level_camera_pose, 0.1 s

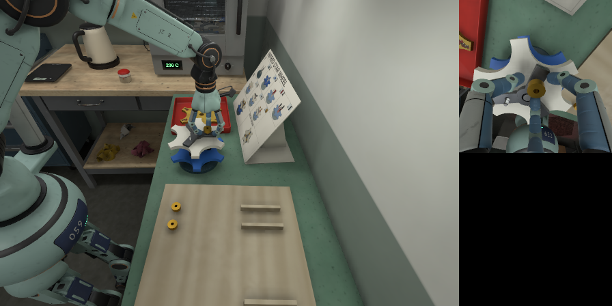R -59 488 618, 0 100 -1, -3 -1 -100, 40, tips 0 -27 146, 24 14 147, -24 13 146. Base. Camera 631, 2 70 72, 100 -3 0
R485622404500600499497499400040t500500500i500500500m500500500 B500500500

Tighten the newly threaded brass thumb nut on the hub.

R485622404500600499548499412040
